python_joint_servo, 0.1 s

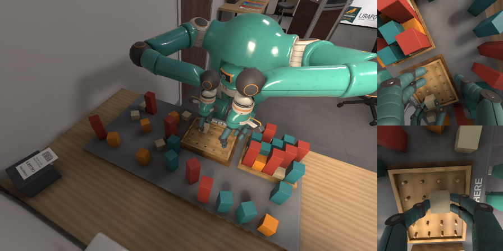R joints 105 46 -76 119 -93 86 93, 387 -35 832, -1 0 -100, -100 -6 1, 33, tips 0 -25 145, 12 24 146, -12 24 146. L joints 124 60 -88 105 -75 82 47, 483 109 924, 0 0 -100, 92 -40 0, 55, tips 0 36 146, 12 -35 147, -12 -35 147. Torso joints 397. Base. Camera 900 151 1406, -61 -31 -73, -48 88 2
right.servo_j([1.838, 0.798, -1.331, 2.072, -1.628, 1.507, 1.617])
right.gripper.move(0.033)
right.move_thumb(0.000, -0.025, 0.145)
right.move_index(0.012, 0.024, 0.146)
right.move_middle(-0.012, 0.024, 0.146)
left.servo_j([2.164, 1.039, -1.537, 1.836, -1.310, 1.430, 0.819])
left.gripper.move(0.055)
left.move_thumb(0.000, 0.036, 0.146)
left.move_index(0.012, -0.035, 0.147)
left.move_middle(-0.012, -0.035, 0.147)
torso.move(0.397)
base.move(0.000, 0.000, 0.000)

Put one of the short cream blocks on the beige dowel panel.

right.servo_j([1.825, 0.793, -1.342, 2.069, -1.648, 1.498, 1.616])
right.gripper.move(0.018)
right.move_thumb(0.000, -0.008, 0.140)
right.move_index(0.012, 0.011, 0.143)
right.move_middle(-0.012, 0.012, 0.142)
left.move_thumb(0.000, 0.037, 0.146)
